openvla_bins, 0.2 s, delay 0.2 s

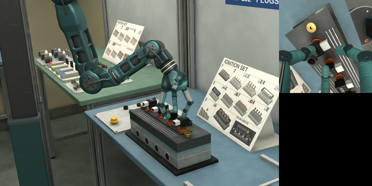R 132 71 1416, 9 95 31, -84 -10 53, 47, tips 0 -32 152, 27 16 152, -28 16 152. Base. Camera 715, -6 -94 -33

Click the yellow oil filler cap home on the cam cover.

104 118 161 126 122 126 69 128 128 128 128 128 128 129 128 128 128 128 128
